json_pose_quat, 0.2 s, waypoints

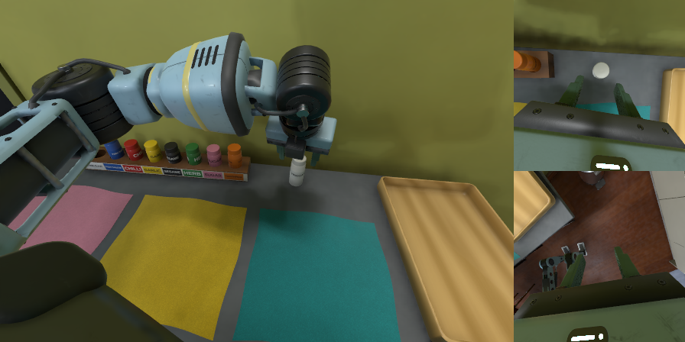R 366 -435 159, 0 0 -100, -1 -100 0, 54. L 591 144 110, 41 8 -91, 17 -98 0, 56. Base. Head 29 43. Camera 215 40 423, 64 35 -68, 48 -88 0
{"right": {"position": [0.366, -0.435, 0.159], "rotation": [0.001, -1.000, 0.004, 0.002], "gripper": 0.054}, "left": {"position": [0.591, 0.144, 0.110], "rotation": [0.020, -0.973, -0.085, -0.214], "gripper": 0.056}, "base": [0.000, 0.000, 0.000], "head": [0.498, 0.751]}

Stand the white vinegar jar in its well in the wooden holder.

{"right": {"position": [0.366, -0.436, 0.159]}, "left": {"position": [0.599, 0.145, 0.101], "gripper": 0.052}}
